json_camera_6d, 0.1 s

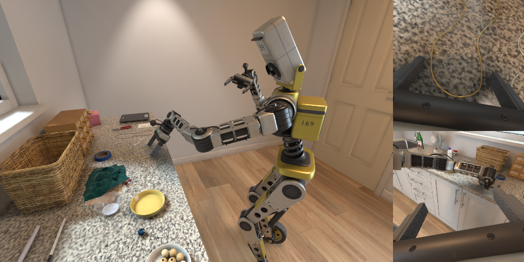R 224 -255 1090, -59 54 -60, -80 -47 37, 110. L -243 96 1002, -60 80 10, -35 -38 86, 110. Camera 507, -2 -91 -41
{"right": {"position": [0.224, -0.255, 1.090], "rotation": [0.081, -0.696, -0.714, -0.802, -0.470, 0.367], "gripper": 0.110}, "left": {"position": [-0.243, 0.096, 1.002], "rotation": [-0.722, -0.476, -0.502, -0.350, -0.376, 0.858], "gripper": 0.110}}

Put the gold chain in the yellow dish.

{"right": {"position": [0.224, -0.254, 1.090], "rotation": [0.080, -0.696, -0.714, -0.803, -0.470, 0.368], "gripper": 0.110}, "left": {"position": [-0.243, 0.100, 1.004], "rotation": [-0.728, -0.469, -0.500, -0.350, -0.374, 0.859], "gripper": 0.070}}
